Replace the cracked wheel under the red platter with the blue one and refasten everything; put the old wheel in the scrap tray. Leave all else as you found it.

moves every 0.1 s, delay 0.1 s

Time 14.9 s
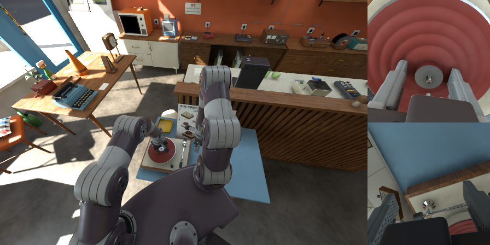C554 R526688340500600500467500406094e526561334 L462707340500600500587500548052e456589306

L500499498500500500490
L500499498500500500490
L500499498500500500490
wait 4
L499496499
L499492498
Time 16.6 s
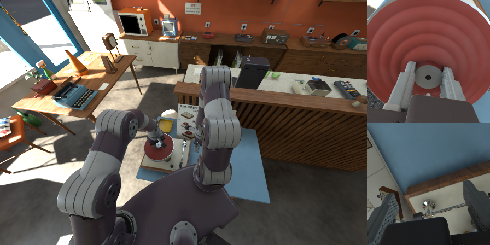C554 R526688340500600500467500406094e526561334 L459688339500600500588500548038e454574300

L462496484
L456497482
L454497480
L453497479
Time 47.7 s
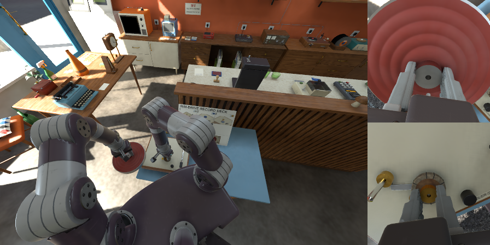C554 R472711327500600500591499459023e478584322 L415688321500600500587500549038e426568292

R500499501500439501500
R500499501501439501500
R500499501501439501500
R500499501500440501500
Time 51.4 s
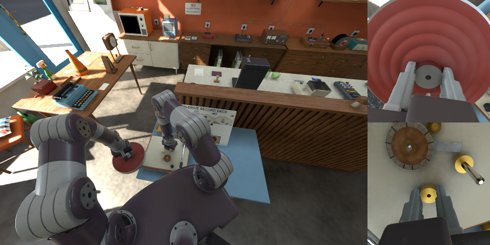C554 R478715344500600500411500545023e484588336 L415688321500600500587500549038e426568291

R501500499500500500520
hold
hold
hold
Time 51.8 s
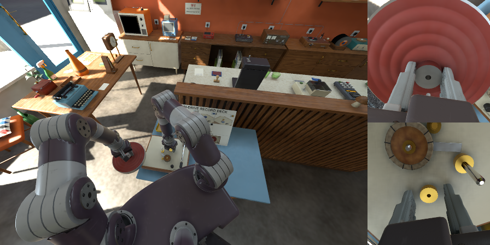C554 R478716344500600500411500545043e483589337 L415688321500600500587500549038e426568291

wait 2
R501492498
R501486497500502500526
R502482491500509500500
R503483483500518500500
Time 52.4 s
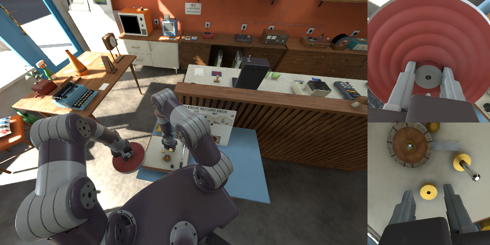C554 R478713344500600500411500546054e483586336 L415688321500600500587500549038e426568291

R502486475501530500500
R499491469500538500500
R492495470500539500500
R485497476500535500500
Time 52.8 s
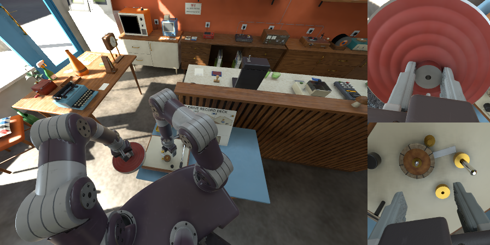C554 R478707335500600500436500577069e484580327 L415688321500600500587500549038e426568291

R486499484499525500500
R492500490499515500500
R497501495500507500500
hold
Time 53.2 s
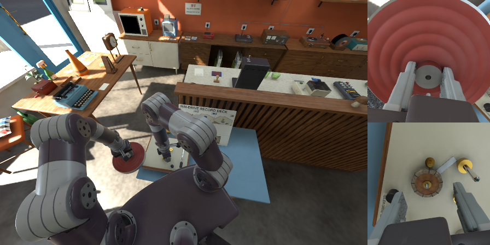C554 R473706328500600500469500595069e480580322 L415688321500600500587500549038e426568292

hold
hold
hold
R501499499
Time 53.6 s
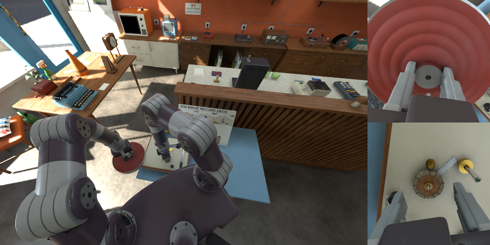C554 R472706328500600500471500596069e479580321 L415688321500600500587500549038e426568292

R501502499
R501507498
R502512498
R501516499
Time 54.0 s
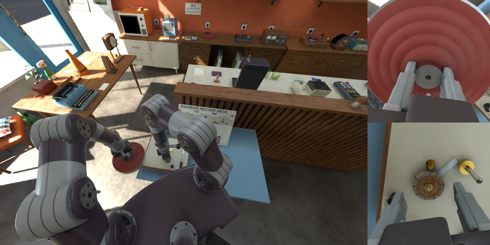C554 R472708327500600500471500596069e479581321 L415688321500600500587500549038e426568291

R501516499
R501512499
R501507499
R501503499
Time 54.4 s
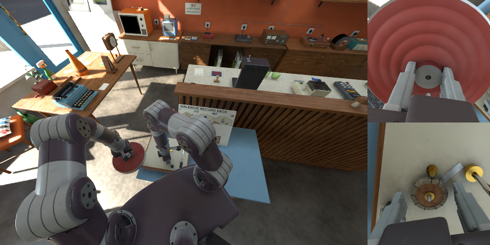C554 R472714327500600500471500596069e479588321 L415688321500600500587500549038e426568291

R500501499
hold
R501500499
R501500499500500500460
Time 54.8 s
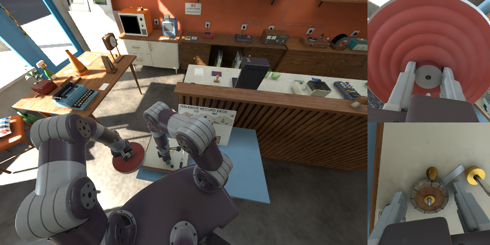C554 R472716327500600500471500596069e479589321 L415688321500600500587500549038e426568291

R501499499500500500460
R501499499500500500460
R501499499499500500490
R501499499500500500490
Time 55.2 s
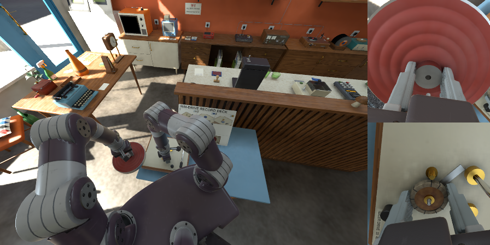C554 R472716327500600500471500596051e479589321 L415688321500600500587500549038e426568291

R501499499500500501490
hold
R501499499500500500500
hold
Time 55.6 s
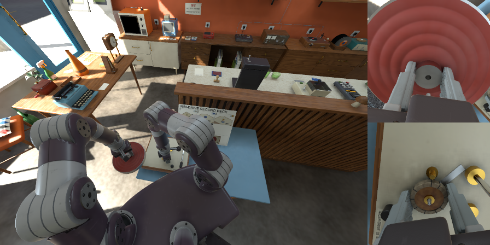C554 R472716327500600500471500596051e479589321 L415688321500600500587500549038e426568291

hold
hold
R501492499
R501484500500501500500
R502478505500503500500
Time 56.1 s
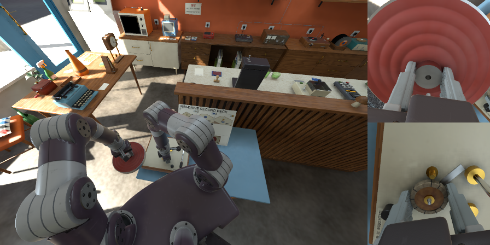C554 R472715327500600500471500596051e479588321 L415688321500600500587500549038e426568291

R503477512500506500500
R503484525500511500500
R504495534500516500500
R503501533500516500500
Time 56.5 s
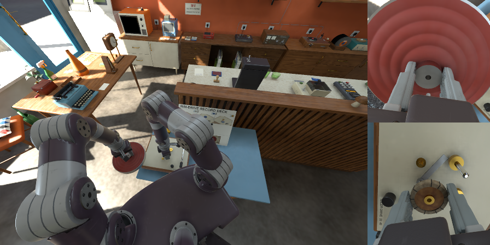C554 R473706333500600500480500598051e479580327 L415688321500600500587500549038e426568292

R500501526501512500500
R499500520502509500500
R499500517501509500500
R498500517500508500500
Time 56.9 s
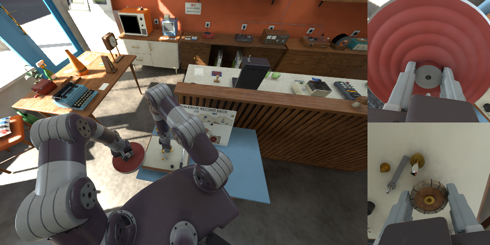C554 R474707344500600500499500600051e480580336 L415688321500600500587500549038e426568291

R498501518500508501500
R495502528500513502500
R490503542501520502500
R488503550502524502500
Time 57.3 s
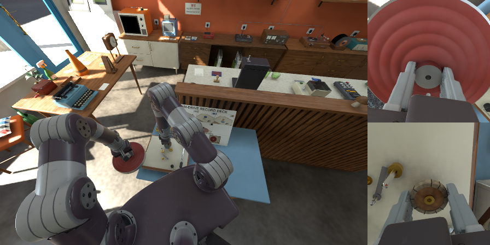C554 R472708354499600501513499599051e482582340 L415688321500600500587500549038e426568291

R487504553503525502500
R486504554503526503500
R486504553503526503500
R487503552503525503500
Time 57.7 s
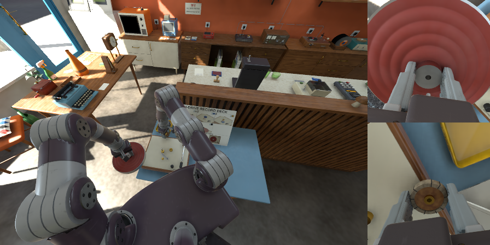C554 R467710376497600504548498588051e486590346 L415688321500600500587500549038e426568291

R488503549502524503500
R490502539502519502500
R493501526502513502500
R497500514502507501500
